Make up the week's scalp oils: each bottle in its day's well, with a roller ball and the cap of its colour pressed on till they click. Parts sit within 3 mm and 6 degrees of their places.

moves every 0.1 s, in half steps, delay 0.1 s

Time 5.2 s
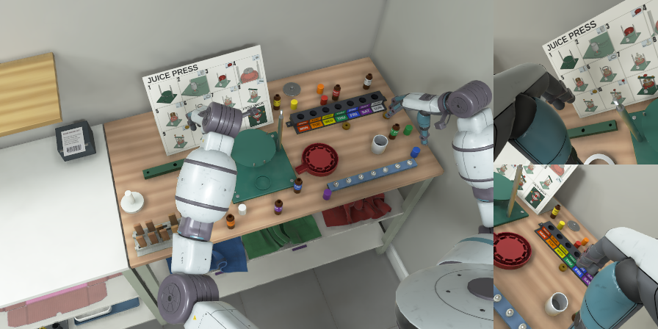C558 R625787470500600500439500579119t521486652i530630654m506630655e683809380 L470778454500600500561500421119t521513652i530370654m506370654e462771329

hold
B501502504
B503507515
B507514531
B510521548
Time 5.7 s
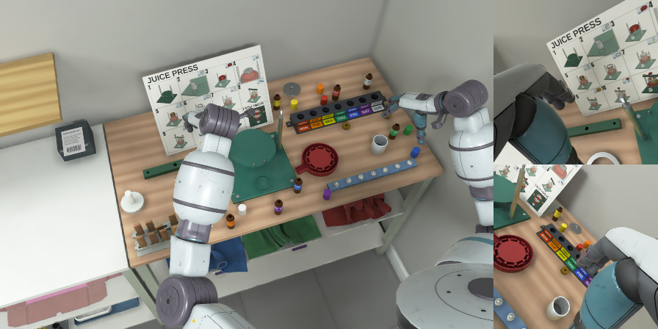C558 R617788471499600500436500577119t521486652i530630654m506630655e677809383 L463778449500600500564500423119t521513652i530370654m506370654e458771324

B512527561
B514532570
B515535576
B515536578
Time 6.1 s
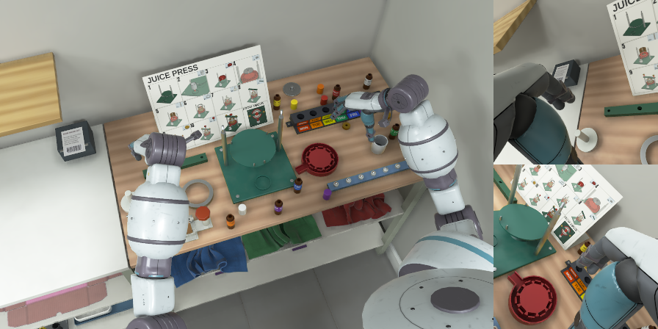C558 R575788470500600499425500566119t521486652i530630654m506630655e655809392 L426779425500600500575500434119t521513652i530370654m506370654e445771305

B514535576
B513532571
B512528562
B510522550
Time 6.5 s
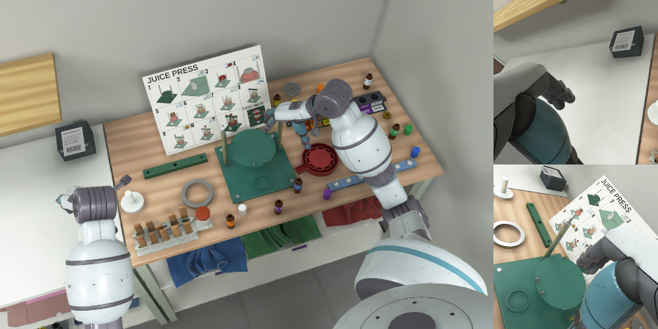C558 R518787458501600500412501547119t521486652i530630654m506630655e609808400 L383779379501600501588500453119t521513652i530370654m506370654e428771263

B507516535
B504508519
hold
hold
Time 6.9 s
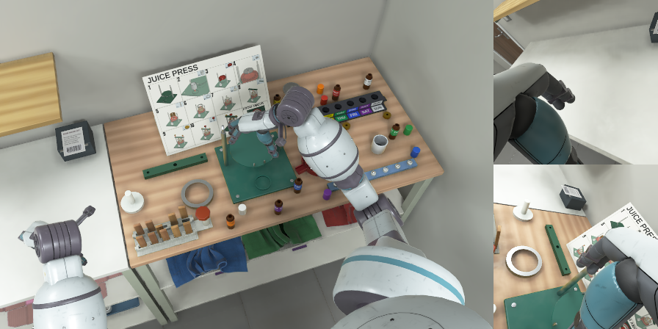C558 R502787452501600500409501541119t521486652i530630654m506630655e596808401 L373779364501600501591500459119t521513652i530370654m506370654e425771252

hold
hold
hold
hold
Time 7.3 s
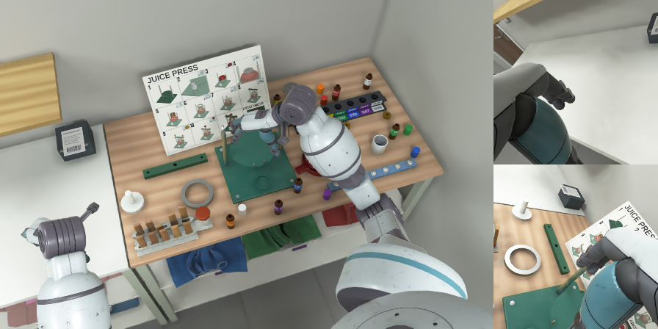C558 R503787453500600500409500541119t521486652i530630654m506630655e597809401 L374778366500600500591500459119t521513652i530370654m506370654e425771252

hold
hold
hold
hold
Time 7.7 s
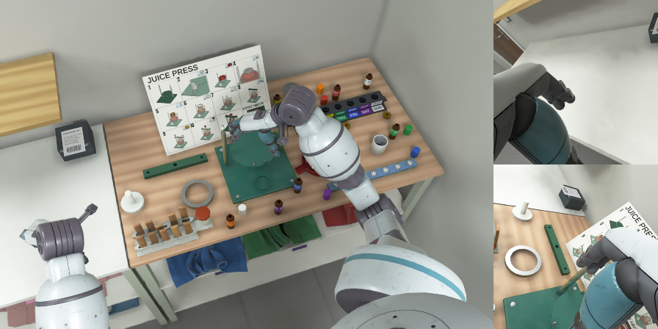C558 R503787453500600500409500541119t521486652i530630654m506630655e597809401 L374778366500600500591500459119t521513652i530370654m506370654e425771252

Ri501500500m501500500
Ri503500500m502500500
Rm503500500
Ri503501500
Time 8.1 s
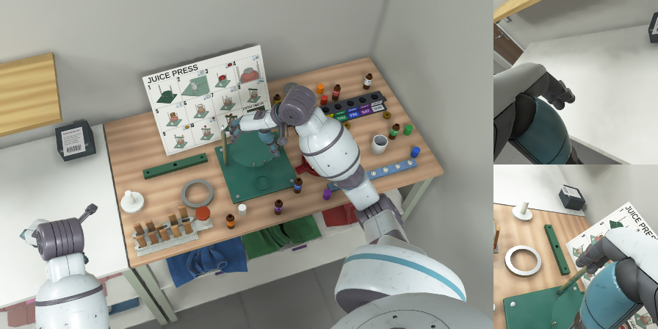C558 R503787453500600500409500541119t521486652i532629654m507630655e597809401 L374778365500600501591500459119t521513652i530370654m506370654e425771252

hold
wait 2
R502500502i500497501
R508502510500504500500t500503501i500494501m500496500
R520506524500508500500t500507501i500491501m500493500
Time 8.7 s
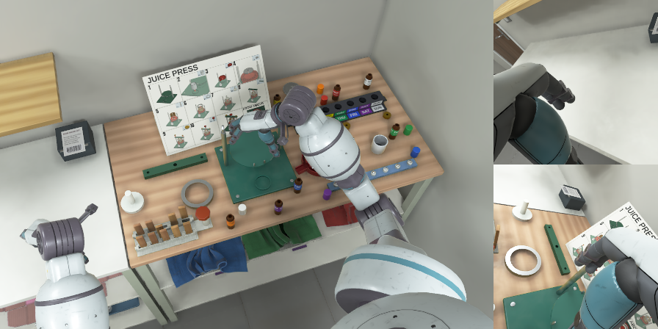C558 R503787453500600500409500541119t521486652i534629654m509630655e597809401 L374778365500600501591500459119t521513652i530370654m506370654e425771252

R538512546500516500500t500510501i500490500m500490500
R556518566500524500500t500511501i500490500m500489500
R568522580500532500500t500510500i500490500m500489500
R572524584500536500500t500510500i500490500m500489500
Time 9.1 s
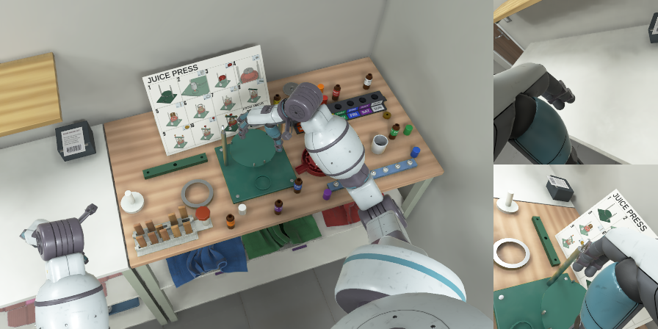C558 R512790463500600499415500553098t522498653i534615655m509618654e601809399 L374778365500600501591500459119t521513652i530370654m506370654e425771252

R572524584502538500500t500511500i500489500m500489500
R570524582502540498500t500511500i500489500m500489500
R568524580502540498500t500511500i500489500m500489500e506504494
R566524580502540498500t500510500i500489500m500489500
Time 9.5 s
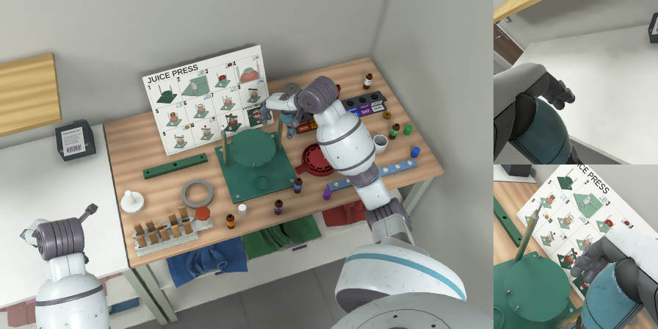C558 R526795480500600499432501573072t522511653i534602655m509604654e604809398 L374778365500600501591500459119t521513652i530370654m506370654e425771252

R564524578502540500500t500509500i500495500m500489500
R562520576502540500500t500509500i500499500m500495500
R562522574502540498500t500502500m500495500
R562524572502540498500t500503500
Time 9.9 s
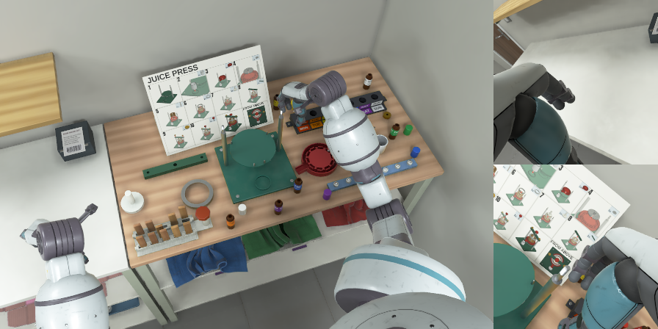C558 R539799495499600499454501589052t522522653i534595655m509593655e604809398 L374778366500600501591500459119t521513652i530370654m506370654e425771252

R562524574502542498500i500497500m500498500
R562524574502542498500t501516497i499490499m500493498
R560524574502540498500t500502500i500497500m501500500
R562524574502540500500t500505499i500497499m500498499
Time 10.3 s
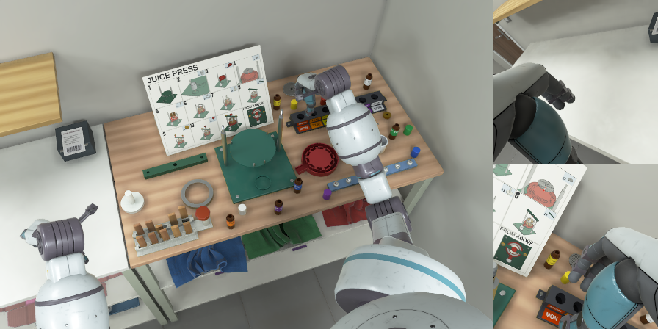C558 R551804510500600499481501598039t522530652i533590654m509588654e603807400 L374778365500600501591500459119t521513652i530370654m506370654e425771252

R562524574502540500500t499494501i500502500m500503501
R564524576502540498500
R564528578502540498500
R566532580502540498500
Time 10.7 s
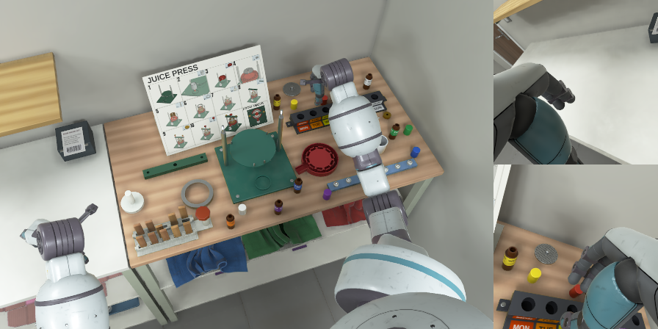C558 R562809523499600499504502600043t521527653i533590654m509590654e601805404 L374778365500600501591500459119t521513652i530370654m506370654e425771252

R568534582504540498500
R568536582504538498500
R566536580502536498500
R558536572502532498500
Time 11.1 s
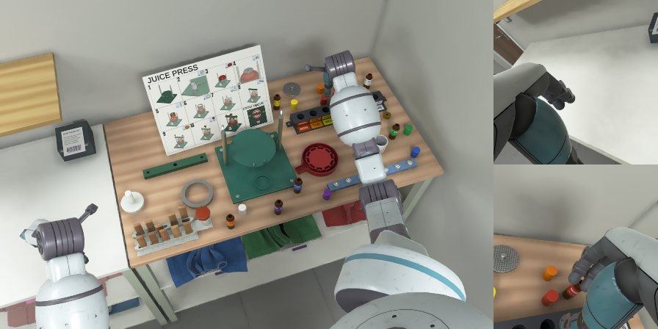C558 R575815539499600499531501595045t521526653i533591654m509590654e597799410 L374778366500600501591500459119t521513652i530370654m506370654e425771252

R546532556502524498500
R532528538504516498500
R520520524504510498500
R510514514502506498500
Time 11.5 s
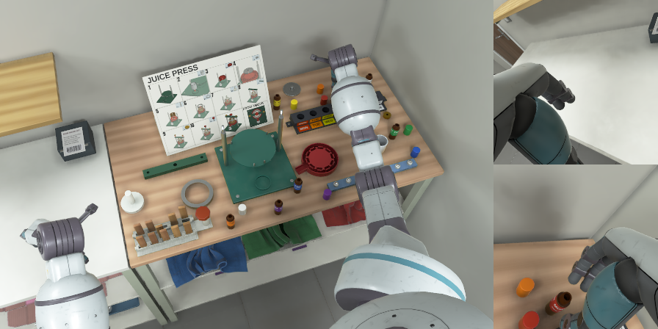C558 R585823551499600499548501588045t521526653i533591654m509590654e593791418 L374778366500600500591500459119t521513652i530370654m506370654e425771252

R504506506
hold
hold
R500518504
